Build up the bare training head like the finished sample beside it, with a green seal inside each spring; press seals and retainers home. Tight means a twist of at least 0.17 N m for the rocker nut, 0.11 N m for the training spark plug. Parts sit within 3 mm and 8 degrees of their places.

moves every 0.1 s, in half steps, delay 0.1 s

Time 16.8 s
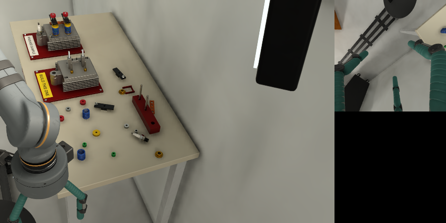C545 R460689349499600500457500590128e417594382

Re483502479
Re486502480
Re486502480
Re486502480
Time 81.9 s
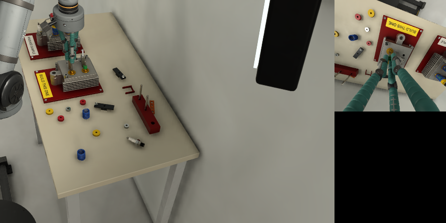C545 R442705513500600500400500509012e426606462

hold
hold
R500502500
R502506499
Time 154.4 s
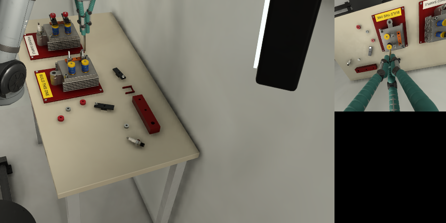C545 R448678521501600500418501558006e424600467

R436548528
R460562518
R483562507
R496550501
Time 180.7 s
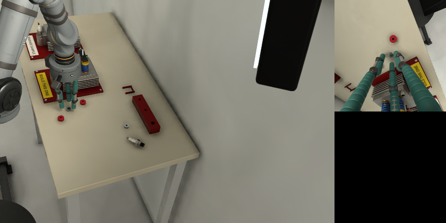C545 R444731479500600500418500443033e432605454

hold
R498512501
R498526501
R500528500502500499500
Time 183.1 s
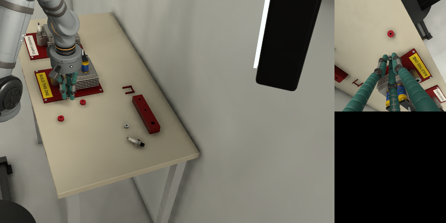C545 R445719485500600501410500456016e428600450

R509430572500534500500
R512436577500534500500
R513440581500534500500
R513448585499532498500
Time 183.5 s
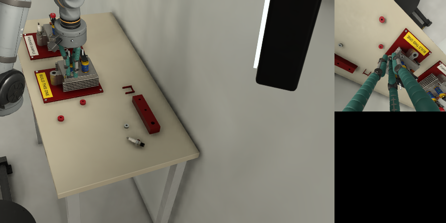C545 R447704500499600500402500479016e427599456

R511456588499532498500
R512466584500530500500
R510478574500526500500
R509498555500518500500
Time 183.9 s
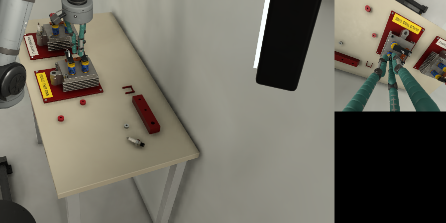C545 R450695518499600499400499502016e428603468

R507512538501510497500
R504514520502506499500
R500510506
hold
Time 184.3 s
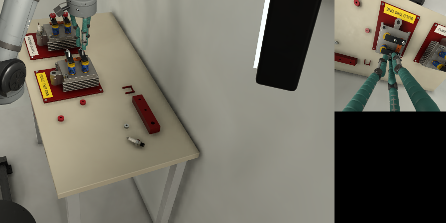C545 R451697525500600499400500509016e429605473

R500502500
hold
hold
hold
R499504498
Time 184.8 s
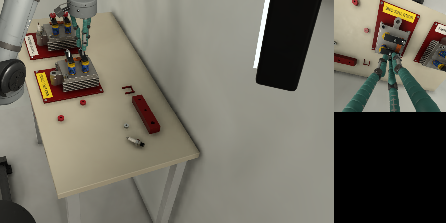C545 R451698525500600500400500509016e429605473

R499506496
R499510498
R500510500
R500512500
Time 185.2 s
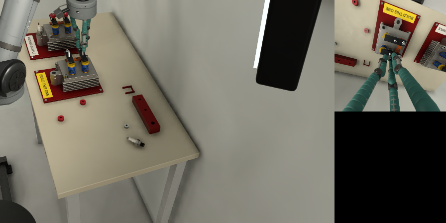C545 R450699524500600500400500509016e429606474

R500512500
R500512500
R500512500
R500512500
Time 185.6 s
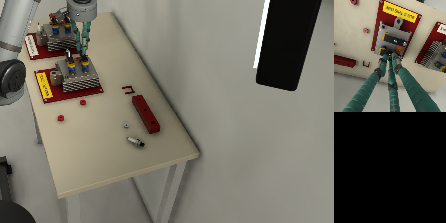C545 R450702524500600500400500509016e429606474

R500510500
R500510500
R500512500
R500512500
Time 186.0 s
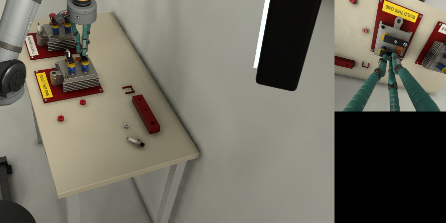C545 R450704524500600500400500509016e430607475

R500512500
R500508500
R500506500
hold
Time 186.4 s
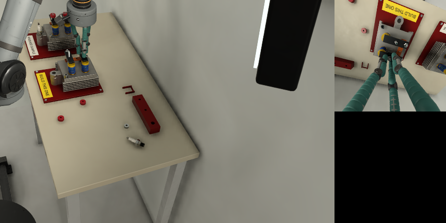C545 R450705524500600500400500509016e430607475

R500500500
hold
hold
hold
hold
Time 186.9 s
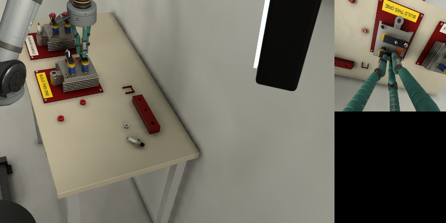C545 R450705524500600500400500509016e430607475

hold
R500502500500500500510
R500502500500500500509
hold
hold
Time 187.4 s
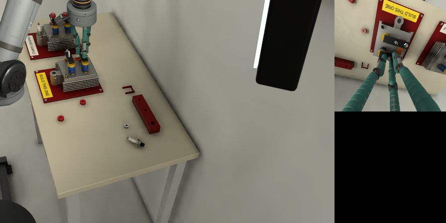C545 R450706524500600500400500509025e430608475

R500492500
R501472497
R507454491
R522446474
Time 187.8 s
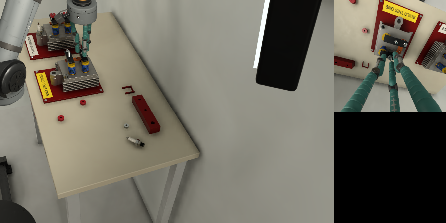C545 R451700524500600500400500509025e429606473

R540452454500500500508
R558472434
R565494420
R568512417
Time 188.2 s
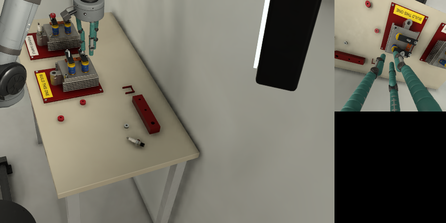C545 R462694511500600500400500509033e433602462

R567524419
R566532422
R564538423
R564544423
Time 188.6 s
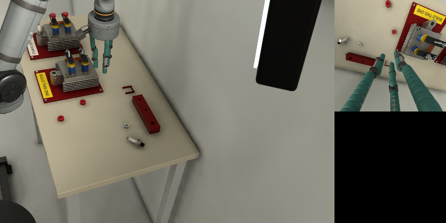C545 R476700493499600500400499509033e440603453

R563548425
R562552428
R559556431
R556562435
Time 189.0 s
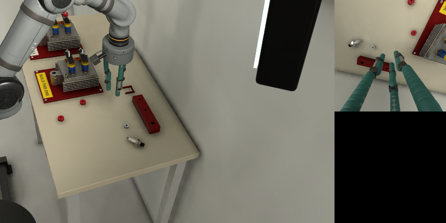C545 R487710479499600500400499509033e447605448

R551566439
R541566451
R531560464
R519552477
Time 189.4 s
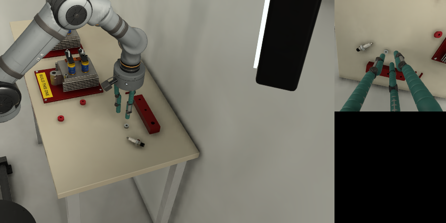C545 R498726467499600500400499509033e459614443

R509540490
R503520497
hold
hold
